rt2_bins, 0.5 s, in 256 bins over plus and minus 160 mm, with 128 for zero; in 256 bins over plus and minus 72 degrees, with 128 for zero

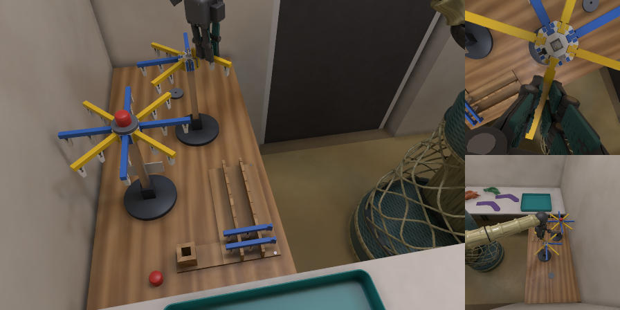R 844 -388 1049, -1 1 -100, -83 -55 0, 11. Base. Camera 1056 314 1497, -24 -60 -76, -93 37 0

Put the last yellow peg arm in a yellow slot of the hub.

0 128 128 118 128 128 128 254 128 128 128
